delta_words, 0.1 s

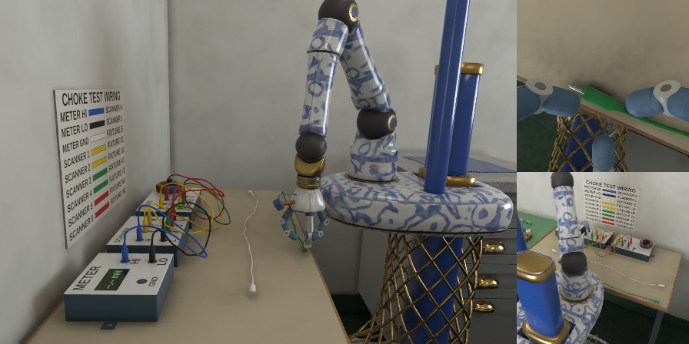R 130 387 950, -1 100 2, -4 -2 100, 38, tips 0 -27 133, 24 14 133, -23 14 133. Base. Camera 1210, 1 21 98, 100 -3 0

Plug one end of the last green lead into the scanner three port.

R down 5 near 1 tipaway 0 close 1t500499500i501500500m500500500 B500500500
